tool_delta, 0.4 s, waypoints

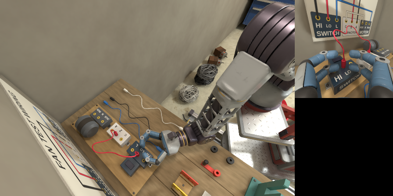R -52 562 162, -96 8 -26, -26 -7 96, 23, tips 19 -20 130, 18 20 130, -18 20 131, -18 -20 130. Base. Camera 655, -4 80 60, 100 5 0

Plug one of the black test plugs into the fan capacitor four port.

R521507483507480471499t500500500i500500500m500500500r500500500 B500500500
